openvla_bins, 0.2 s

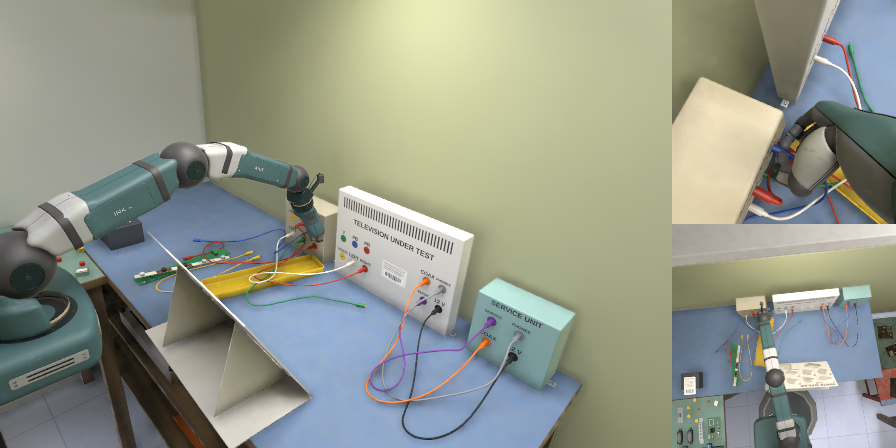R -77 26 1367, -16 29 94, 47 86 -19, 0, tips 17 35 107, 19 54 108, 7 45 62. Base. Camera 720, 5 -90 -43

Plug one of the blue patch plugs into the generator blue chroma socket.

127 129 127 128 128 128 0 125 119 133 126 138 137 128 128 128 128 128 128
